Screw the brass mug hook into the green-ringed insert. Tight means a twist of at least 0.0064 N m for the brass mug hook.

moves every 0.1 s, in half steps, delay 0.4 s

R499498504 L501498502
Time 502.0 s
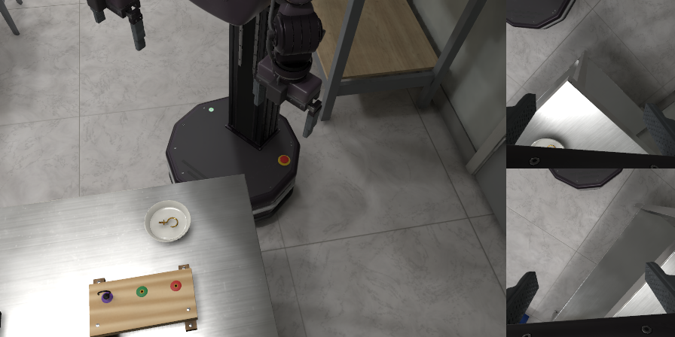C557 R441673442500600500578500437110e425579519 L525684399500600500578500437110e587602441

hold
R501500502 L498500501499500502500
R501500502 L497502497500500506500
L497502490501500510500
L496504485500500515500e523532492
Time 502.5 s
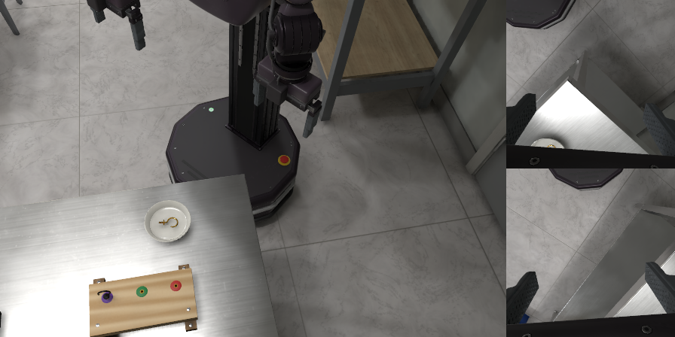C557 R441673442500600500578500437110e425579519 L525684398500600500578500437110e587602441

L492508479499500519500e528544488
L489514476499500521500e528548488
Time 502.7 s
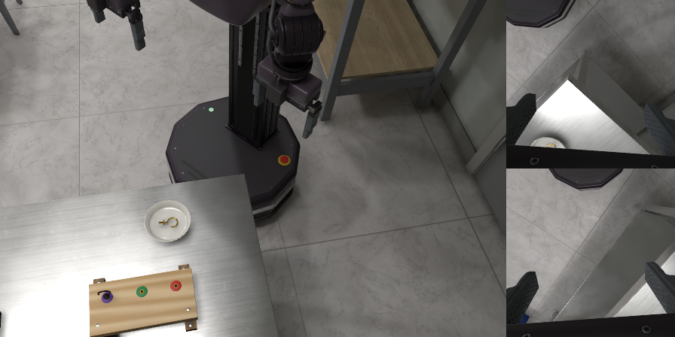C557 R441673442500600500578500437110e425579519 L525685398498600500578502437110e588603441

L486516473500502523500e527554485
L482520470498504525500e526564481
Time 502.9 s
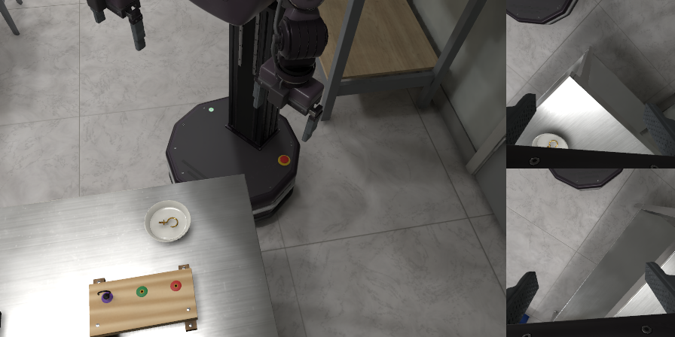C557 R441673442500600500578500437110e425579519 L525685396494600500577505437110e589604441

L475526469498506525500e522568475
L469532469498508523500e514572467
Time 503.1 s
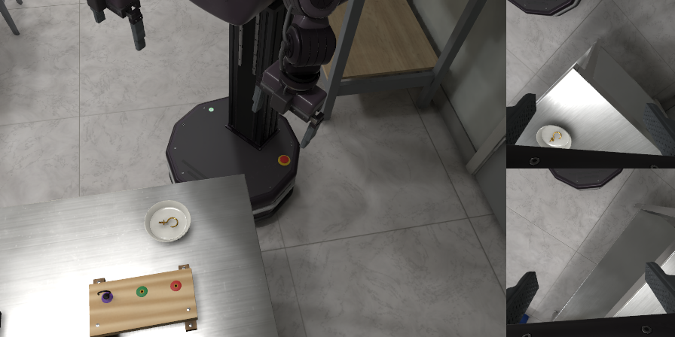C557 R442673442500600500578500437110e425579519 L524687393484599500577513437110e594612440

L461536469498512523500e506574461
L451538472497514521500e498576455
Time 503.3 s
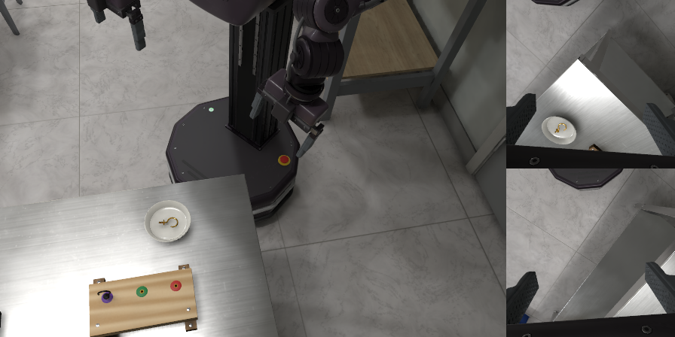C557 R442673442500600500578500437110e425579519 L522689389474597501574520436110e597618438

L444540476494516518500e490570453
L438542477494518516500e478562450
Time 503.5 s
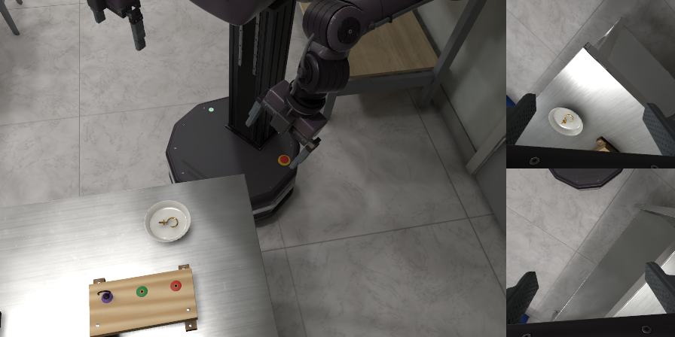C557 R442673442500600500578500437110e425579519 L518693385465594501570527433110e598626434

L435542480493520512500e471554446
L431540483489522507500e462542444
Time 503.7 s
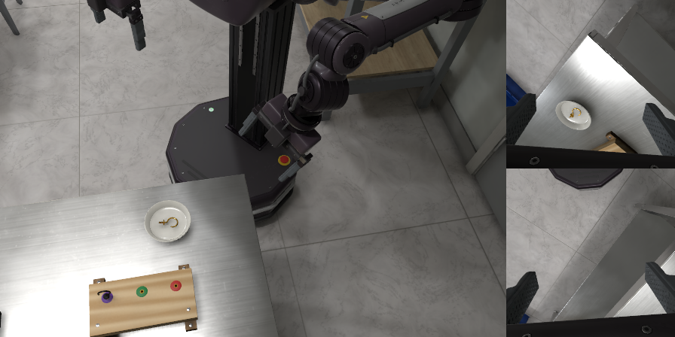C557 R442673442500600500578500437110e425579519 L513698382457590503563532429110e598635430

L430536486486524504500
L434534487486526502500
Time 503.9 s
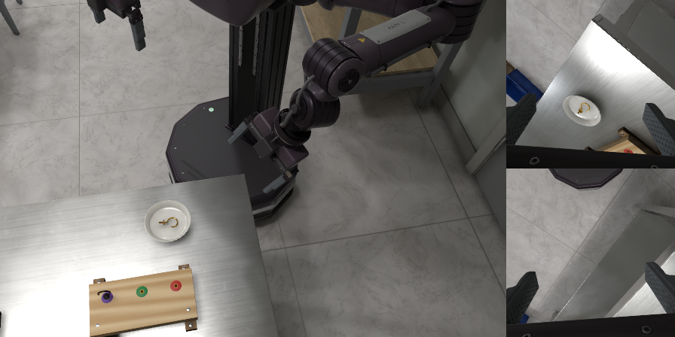C557 R441673442500600500578500437110e425579519 L506703379452588505556534425110e596642424

Re503500495 L440530485485524498500e449514449
L446526485482522494500e450502453
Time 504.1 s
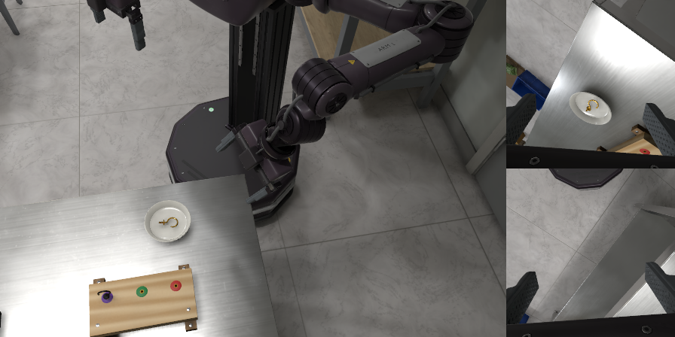C557 R441673442500600500578500437110e425579519 L498707376450586506548533419110e592647418

Re500500494 L449520480477524492500e444490455
L460518482481522491500e451486463
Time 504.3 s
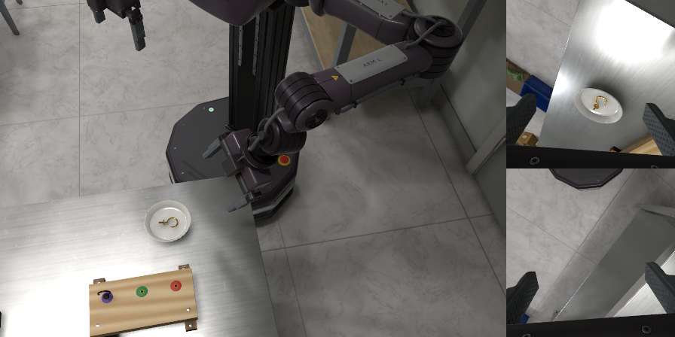C557 R441673442500600500578500437110e425579519 L491712375450586507539529413110e587650412

L468512482483518490500e455484471
L477510483483516490500e462488475
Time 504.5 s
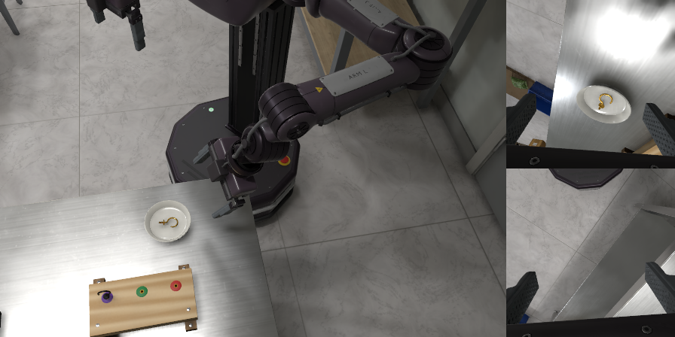C557 R442673442500600500578500437110e425579519 L485715373452588505532523408110e582650407

L483504482483512492500e471486483
L488502487488510493500e476484486
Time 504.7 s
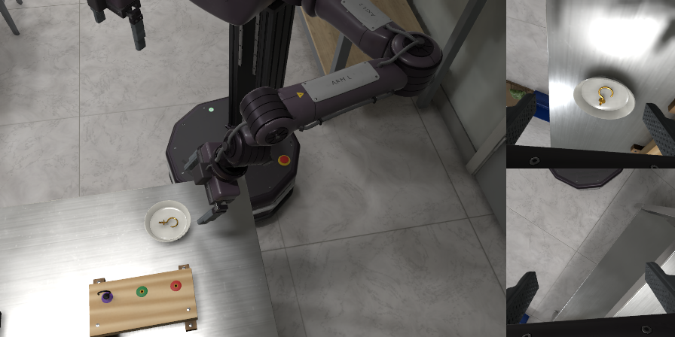C557 R441673442500600500578500437110e425579519 L480717370456590503524515404110e576649403

L493498489490506494500e483490490
L497498495495504497500e486494493
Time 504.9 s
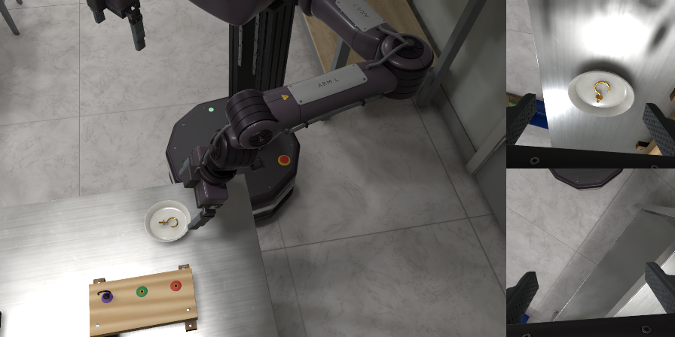C557 R441673442500600500578500437110e425579519 L477718368459591500518508402110e572647401

hold
hold
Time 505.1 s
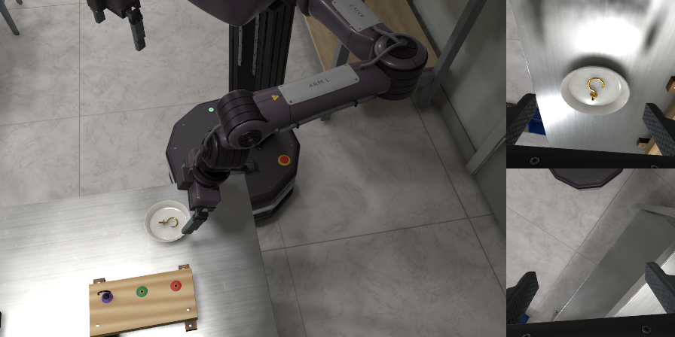C557 R442673442500600500578500437110e425580519 L476719366462592497514502401110e569646399

hold
hold
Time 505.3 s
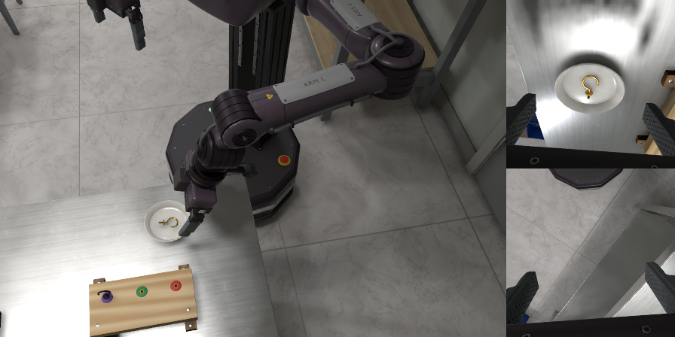C557 R441673442500600500578500437110e425579519 L475719365463593495513500401110e568645399

hold
hold
L499498504
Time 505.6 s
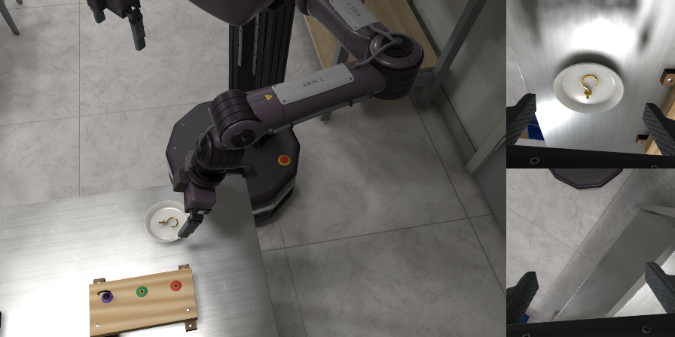C557 R441673442500600500578500437110e425579519 L475719365463593496512500401110e568645399

L500496506
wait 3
L496502501499500502460
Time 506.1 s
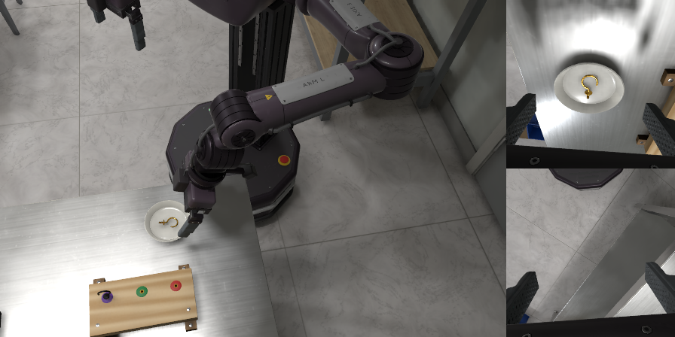C557 R441673442500600500578500437110e425579519 L475719365463593496512500401110e568645399

L492506502498500507460
L488512501497500513460
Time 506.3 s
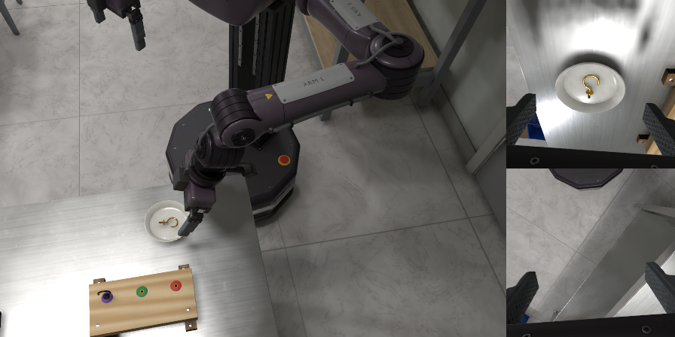C557 R441673442500600500578500437110e425579519 L475718365463593496512500401110e569645399

L484516500497498519460
L480522501498498523460
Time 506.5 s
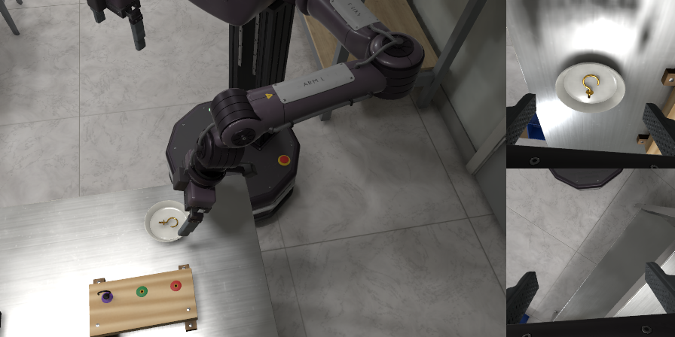C557 R441673442500600500578500437110e425579519 L475719365462592495512500401110e569645399

L477520500498500523460
L479518499497500521467
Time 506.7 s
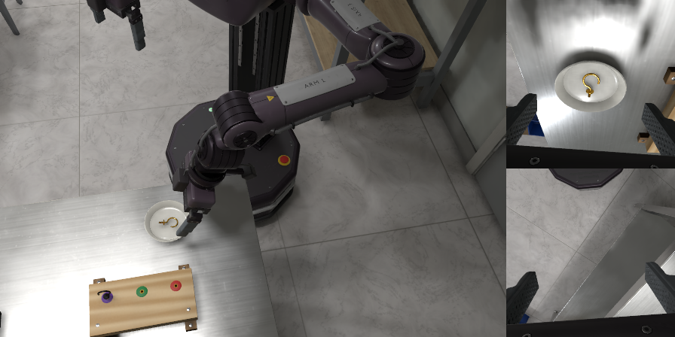C557 R441673442500600500578500437110e425579519 L474720365458590494512500401093e570646399

L484516500496500518500
L490510503497500513500
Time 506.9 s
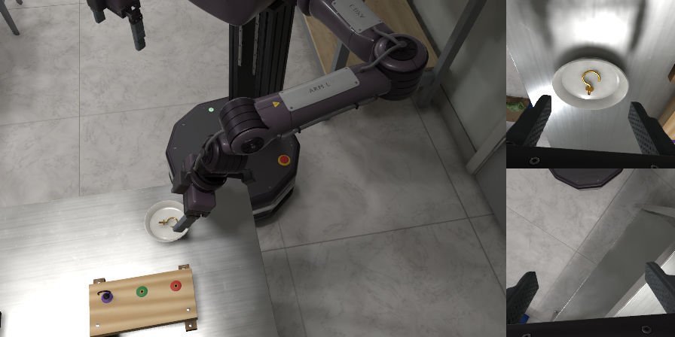C557 R442673442500600500578500437110e425579519 L471723365450586493513500401065e573648401

L494504502498500509500
hold
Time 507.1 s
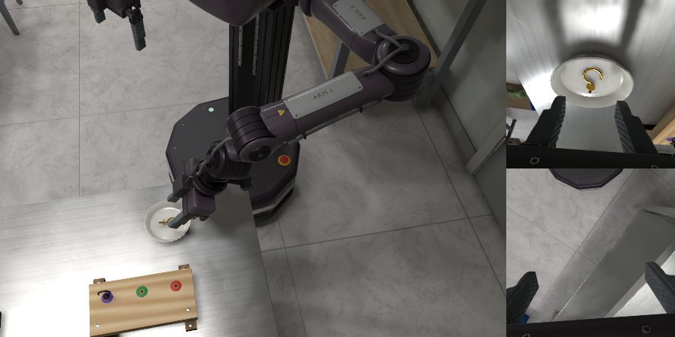C557 R442673442500600500578500437110e425579519 L469725364443582493513500401036e574649402

L501500502
hold
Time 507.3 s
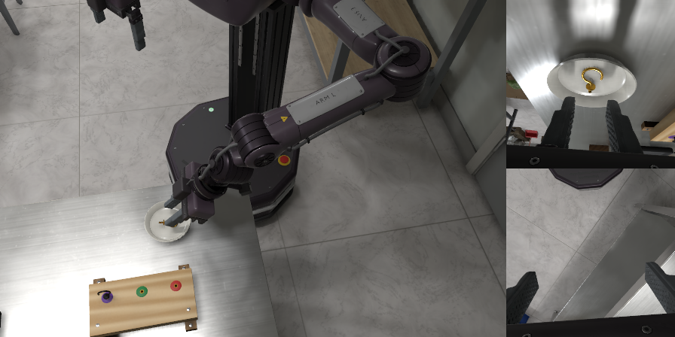C557 R441673442500600500578500437110e425579519 L468727364439579492513500401032e575650402

hold
L501504502499500502500
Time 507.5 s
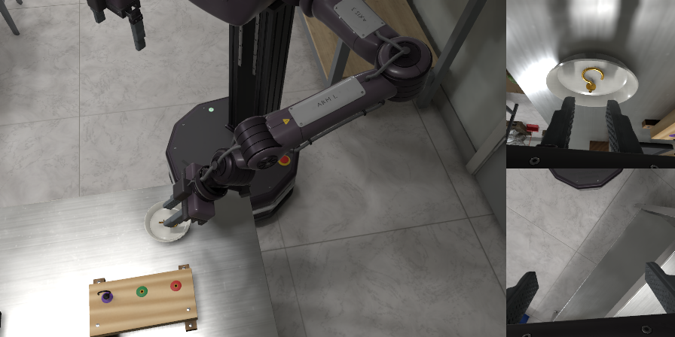C557 R442673442500600500578500437110e425579519 L467727364438578492513500401032e575651402

L501510502499502504500
L501518504500502508500
L501522504499502511500
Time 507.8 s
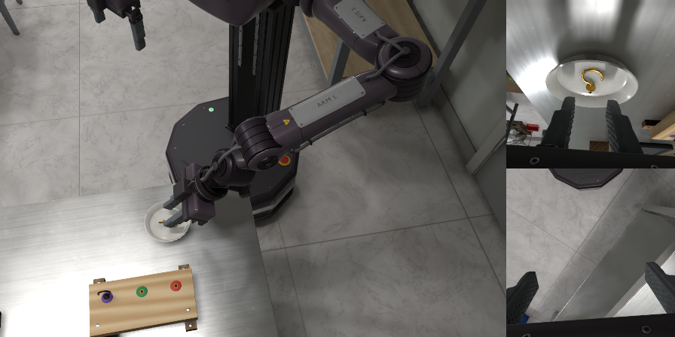C557 R441673442500600500578500437110e425579519 L467727364438578492513500401032e575651403

L501520504498502507500
L499516504499502502500
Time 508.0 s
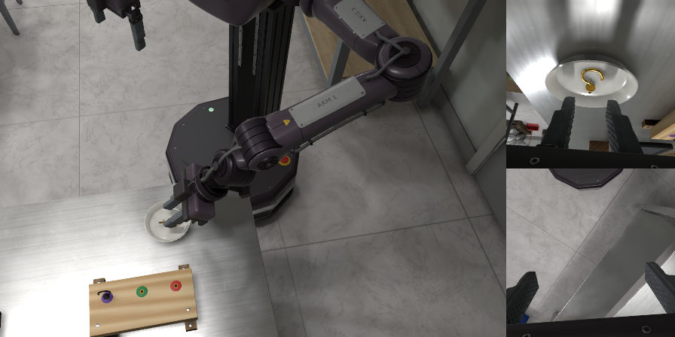C557 R441673442500600500578500437110e425579519 L467728364437577492513500401032e576651403

L499510502
L501504502
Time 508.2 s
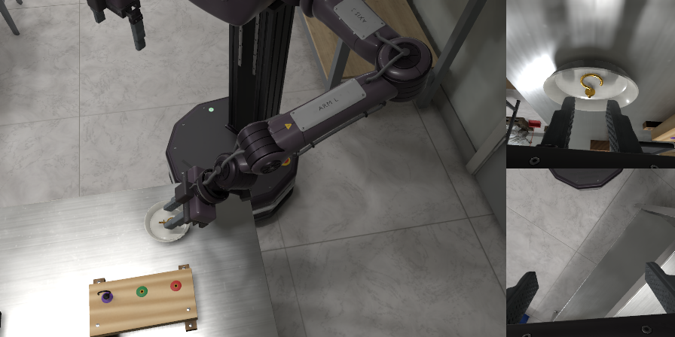C557 R441673442500600500578500437110e425579519 L468730364434575492512500401032e576652403

L501500502
L501500502
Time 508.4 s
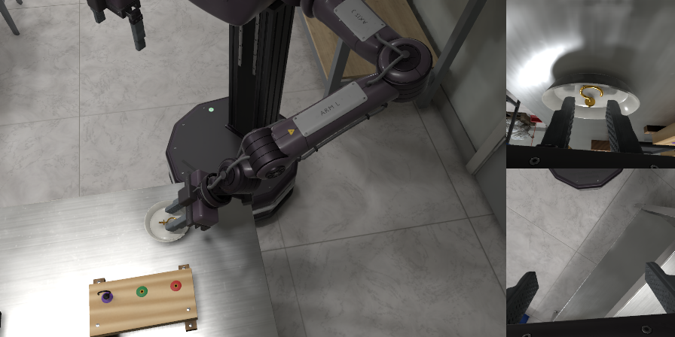C557 R442673442500600500578500437110e425579519 L468733364433573492511500401032e576653403

hold
hold
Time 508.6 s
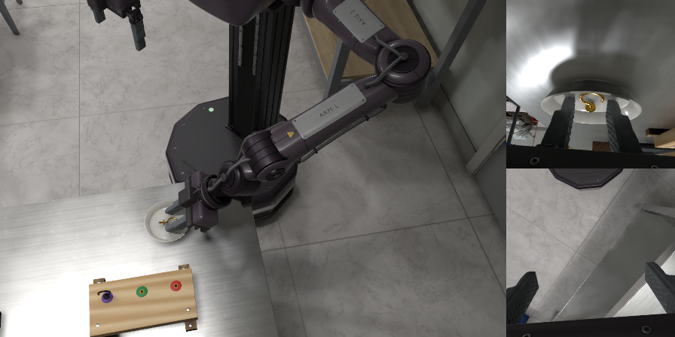C557 R441673442500600500578500437110e425579519 L468734364432573493511500401032e576653403

L499498504500500500495
hold
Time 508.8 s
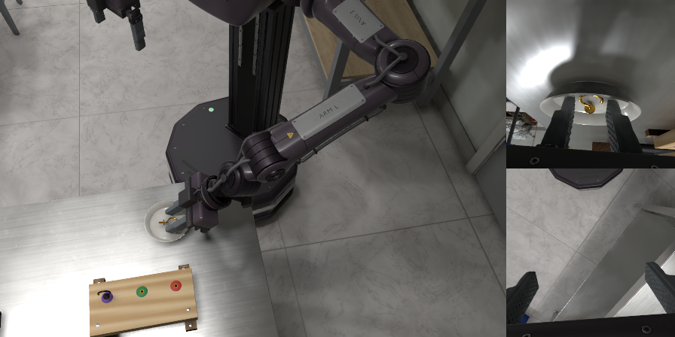C557 R441673442500600500578500437110e425579519 L468734364432573493511500401032e576653403

hold
L501498502
hold
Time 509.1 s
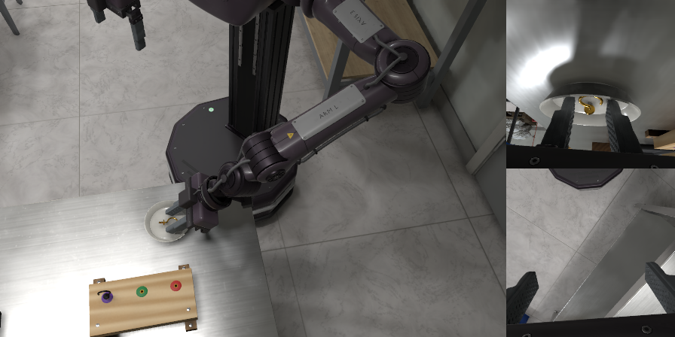C557 R441673442500600500578500437110e425579519 L468734364432573492511500401032e576653403

L501498502500500500495
hold
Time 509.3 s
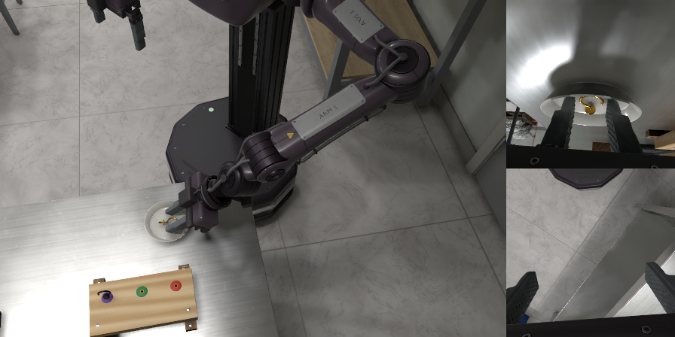C557 R441673442500600500578500437110e425579519 L468734364432573493511500401032e576653403

L501498502500500500495
hold
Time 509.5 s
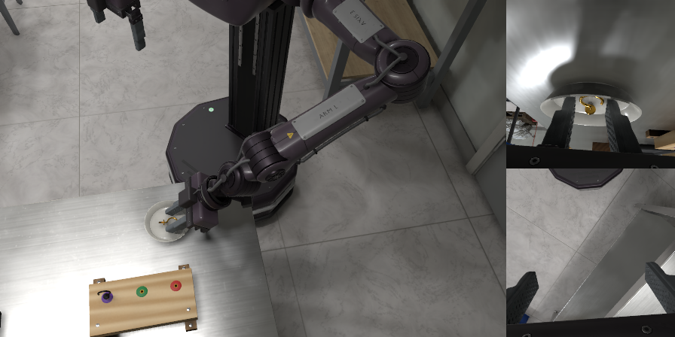C557 R441673442500600500578500437110e425579519 L468734364432573493511500401027e576653403

hold
L499498502
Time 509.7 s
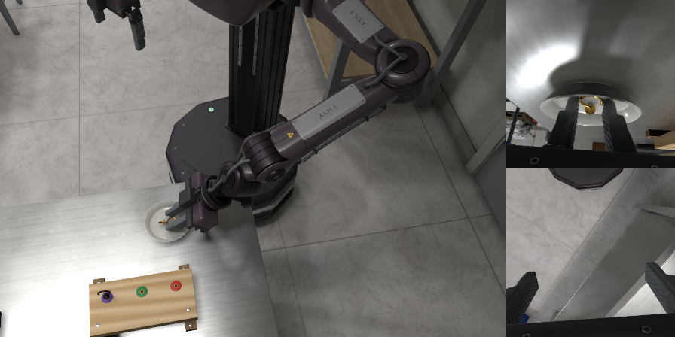C557 R441673442500600500578500437110e425579519 L468734364432573493511500401024e576653403

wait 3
L501486502
L501470502498500501500
L499452498489504499500
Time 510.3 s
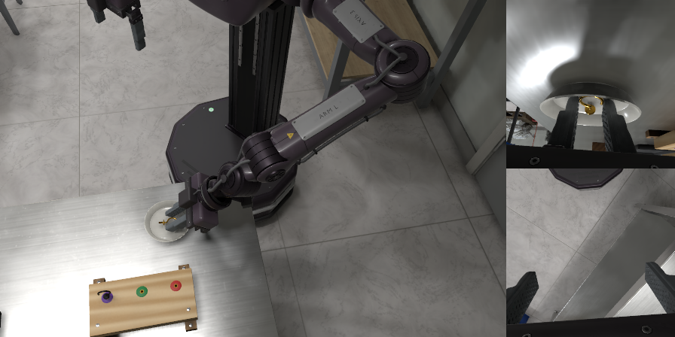C557 R441673442500600500578500437110e425579519 L468734364432573493511500401024e576653403

L497442495480510495500
L496446493464520491500
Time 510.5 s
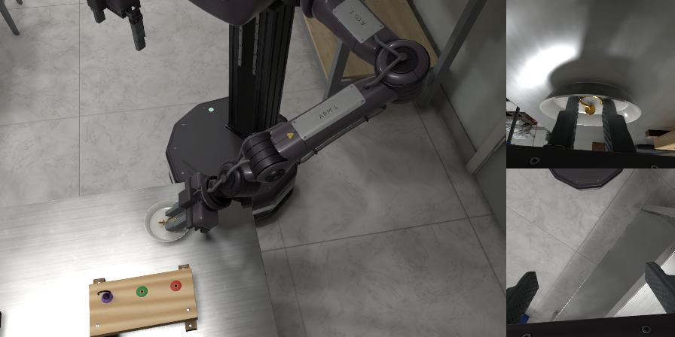C557 R441673442500600500578500437110e425579519 L468733364432573493511500401024e576653403

L496458493448528485500
L497466490443530480500
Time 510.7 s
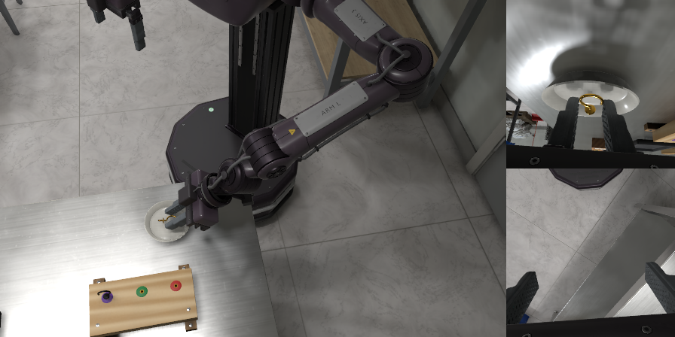C557 R441673442500600500578500437110e425579519 L468728364432573491510497401024e578652404

L497470488444530478500
L494472487444530478500e487488491
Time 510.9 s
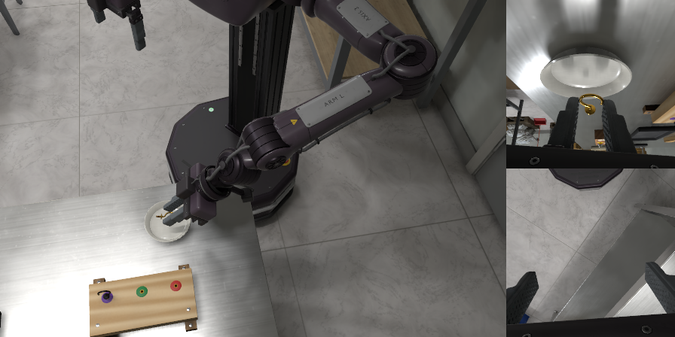C557 R442673442500600500578500437110e425579519 L467722363434574486502484401024e578651405

L494474485445530473500
L495478483447530471500
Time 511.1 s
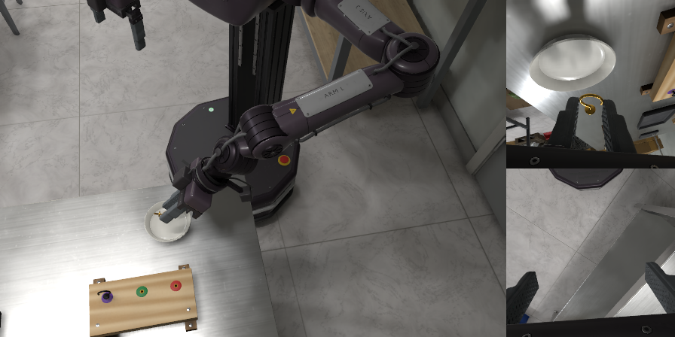C557 R441673442500600500578500437110e425579519 L467719361438575477489463408024e579650405

L495482483448530468500
L495484483449528464500
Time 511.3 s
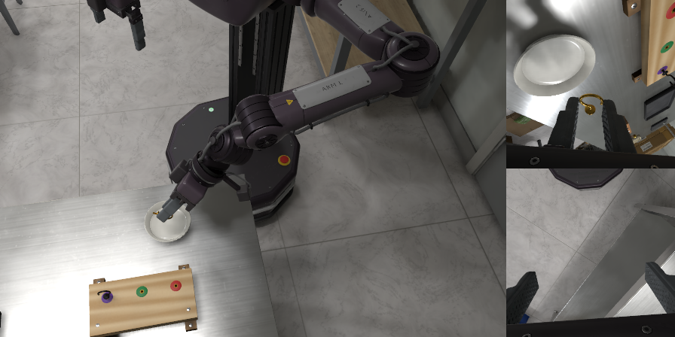C557 R441673442500600500578500437110e425579519 L466716360441574469474446420024e578649404

L495486481450528462500
L493490481454528459500e461486479
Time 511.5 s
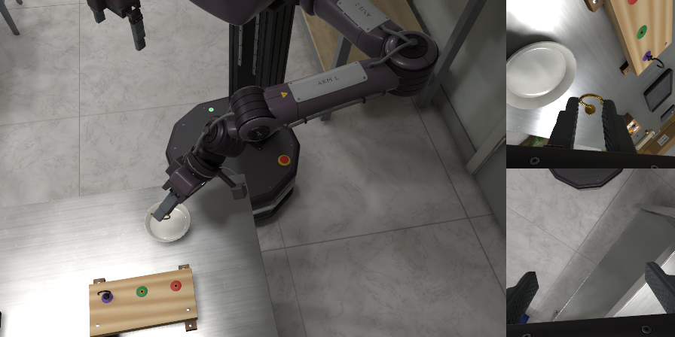C557 R441673442500600500578500437110e425579519 L466713357445574460459435436024e576648403

L494492479456528458500e461482479
L494494477455526456500
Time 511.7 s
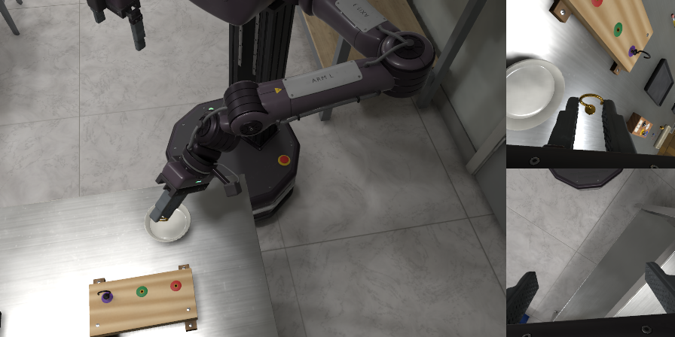C557 R442673442500600500578500437110e425579519 L466712355450572452443431455024e574647401

L494498479458524453500
L494502479460524451500
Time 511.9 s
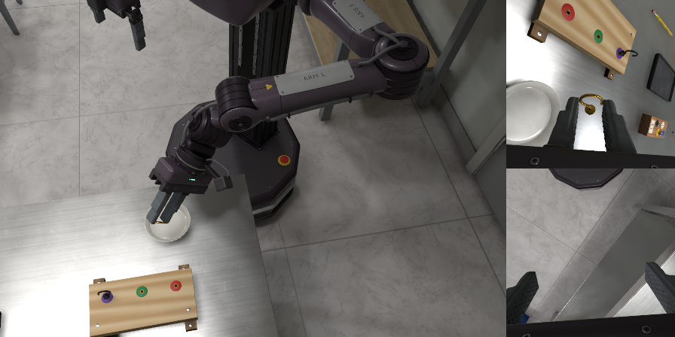C557 R442673442500600500578500437110e425579519 L465711353456570444429435475024e570646399

L494504477462524450500
L494506479467520453500
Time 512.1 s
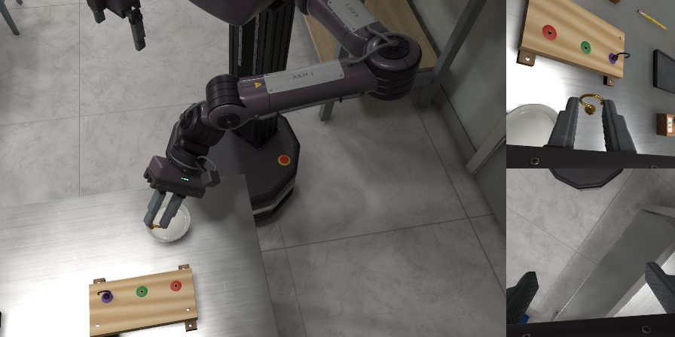C557 R441673442500600500578500437110e425579519 L464710350461567437417445494024e566644397

L495506483475516459500e446484485
L497504490482510470500e456486491
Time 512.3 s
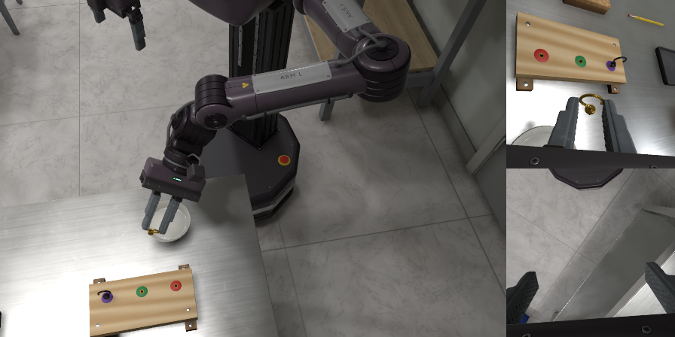C557 R441673442500600500578500437110e425579519 L463711347467563430408462509024e560643395

L498500494489506482500e474494495
L500500500495502491500
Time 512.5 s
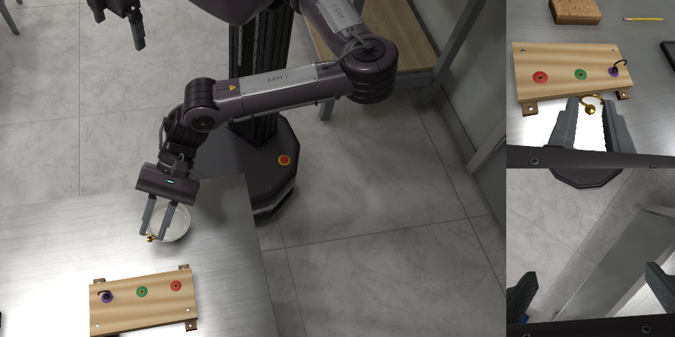C557 R441673442500600500578500437110e425579519 L463712344473559424404482521024e555642393

hold
hold
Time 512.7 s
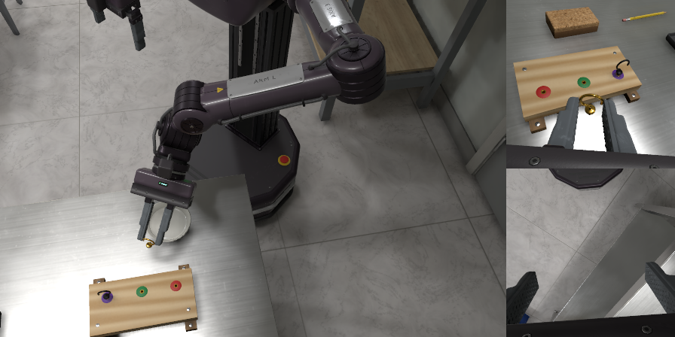C557 R441673442500600500578500437110e425579519 L462712342476557421403496526024e550641392

hold
L497498495
